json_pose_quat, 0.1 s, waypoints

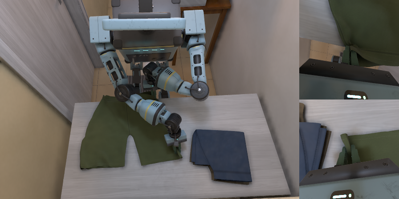R 639 136 18, 52 12 -85, 22 -97 0, 14. L 284 22 22, 35 8 -93, 1 -100 -8, 2. Base. Camera 896 7 1153, -46 -1 -89, 4 100 -3
{"right": {"position": [0.639, 0.136, 0.018], "rotation": [0.033, -0.955, -0.107, -0.276], "gripper": 0.014}, "left": {"position": [0.284, 0.022, 0.022], "rotation": [0.039, -0.983, 0.002, -0.178], "gripper": 0.002}, "base": [0.000, 0.000, 0.000]}

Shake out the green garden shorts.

{"right": {"position": [0.638, 0.133, 0.016], "rotation": [0.036, -0.955, -0.100, -0.275], "gripper": 0.008}, "left": {"rotation": [0.039, -0.983, 0.002, -0.177], "gripper": 0.000}}
